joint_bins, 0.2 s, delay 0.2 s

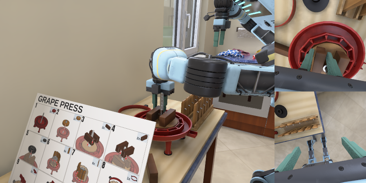R joints 159 32 -89 99 -53 105 -107, 412 -130 1175, 0 0 -100, 0 -100 0, 110. L joints 132 53 -100 99 97 -89 -44, 527 301 928, 0 0 -100, -100 0 0, 33. Torso joints 367. Base. Camera 149 1008 1264, 55 -78 -31, -82 -57 -1

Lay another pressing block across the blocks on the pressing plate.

128 128 128 128 128 128 128 255 131 128 131 127 131 123 128 77 128 128 128 128
